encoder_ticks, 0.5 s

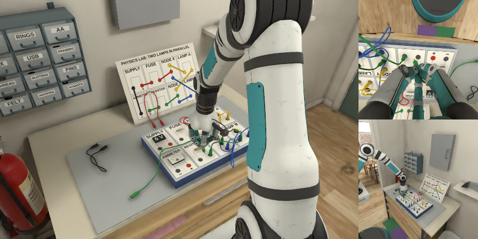R joints 22 28 114 0 39 -63, 504 -177 144, -1 0 -100, 75 66 0, 3, tips 0 -8 147, 12 -4 148, 5 7 147, -6 9 147, -9 -4 147. Torso joints 729. Base. Camera -35 255 811, 66 -41 -63, -52 -85 1
2297,2362,3347,2050,2486,1327,3,0,-8,147,12,-4,148,5,7,147,-6,9,147,-9,-4,147,729,0,0,2048

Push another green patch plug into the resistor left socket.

2295,2382,3349,2046,2463,1331,0,0,-7,146,6,-2,145,4,5,146,-3,4,145,-5,-2,145,729,0,0,2048
